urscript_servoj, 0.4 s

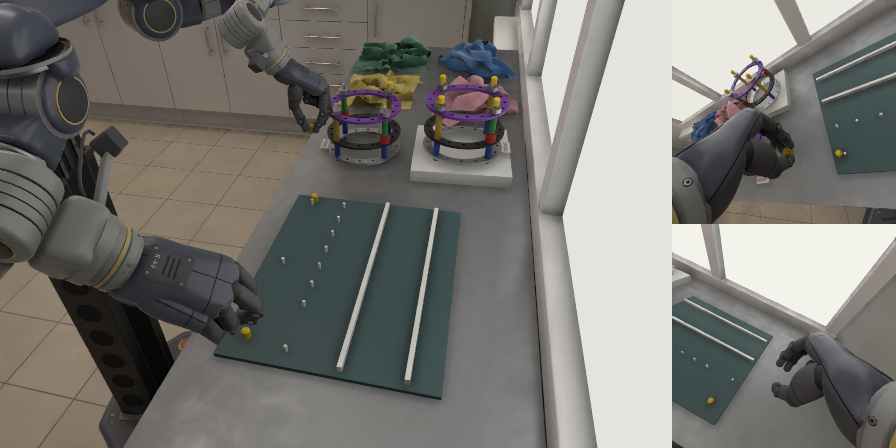R joints 95 62 -48 98 85 -96 2, 378 -453 231, 3 34 -94, 100 -9 0, 24, tips 15 27 125, 24 66 125, 7 67 125, -10 40 66, -22 39 60. L joints 41 90 -91 129 52 -93 96, 403 122 158, 0 0 -100, -99 -16 0, 6, tips 15 -35 124, 24 -55 126, 6 -56 126, -10 -42 56, -22 -42 51. Torso joints 654. Base. Camera 548 -823 641, -9 78 -62, 100 8 -4
servoj([1.6623, 1.0893, -0.8322, 1.7036, 1.4781, -1.6715, 0.0434]) # right
rq_move(191) # right
set_thumb([0.015, 0.027, 0.125]) # right
set_index([0.024, 0.066, 0.125]) # right
set_middle([0.007, 0.067, 0.125]) # right
set_ring([-0.010, 0.040, 0.066]) # right
set_little([-0.022, 0.039, 0.060]) # right
servoj([0.7124, 1.5709, -1.5929, 2.2444, 0.9111, -1.6251, 1.6813]) # left
rq_move(240) # left
set_thumb([0.015, -0.035, 0.124]) # left
set_index([0.024, -0.055, 0.126]) # left
set_middle([0.006, -0.056, 0.126]) # left
set_ring([-0.010, -0.042, 0.056]) # left
set_little([-0.022, -0.042, 0.051]) # left
set_torso([0.654])
set_base([0.000, 0.000, 0.0000])

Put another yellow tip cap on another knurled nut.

servoj([1.6601, 1.0989, -0.8307, 1.7011, 1.4837, -1.6721, 0.0482]) # right
rq_move(190) # right
set_thumb([0.015, 0.027, 0.124]) # right
set_index([0.024, 0.067, 0.125]) # right
set_middle([0.006, 0.067, 0.125]) # right
set_little([-0.021, 0.039, 0.060]) # right
servoj([1.1065, 1.6271, -1.4701, 2.2324, 1.0428, -1.4656, 1.3534]) # left
rq_move(255) # left
set_thumb([0.015, -0.043, 0.121]) # left
set_index([0.023, -0.051, 0.124]) # left
set_middle([0.005, -0.050, 0.123]) # left
set_little([-0.021, -0.042, 0.051]) # left
set_torso([0.651])
set_base([0.000, 0.000, 0.0003])
